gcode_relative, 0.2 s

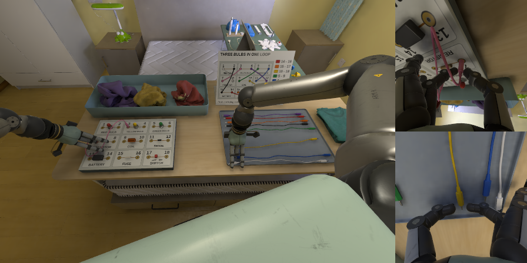R 428 -308 17, -4 1 -100, -96 27 4, 19, tips 0 -19 129, 23 101 131, 0 17 131, -23 101 131. L 665 328 68, 27 -36 -89, 75 66 -4, 9, tips 0 13 144, 23 -78 145, 0 -13 147, -23 -79 145. Base. Head -18 54. Camera 126 -22 685, 55 -19 -81, -32 -95 0

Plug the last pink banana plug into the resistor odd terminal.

T1 G91 G1 X0.2 Y-0.2 Z-8.0 A0.0 B0.1 C-0.2 S19.1
T2 G91 G1 X-2.4 Y2.2 Z24.3 A0.0 B0.0 C0.0 S14.1
T2 M100 (thumb) 0.0 4.6 0.2
T2 M100 (index) 0.0 -4.0 -2.0
T2 M100 (middle) 0.0 -4.9 -0.3
T2 M100 (ring) 0.0 -3.7 -1.8
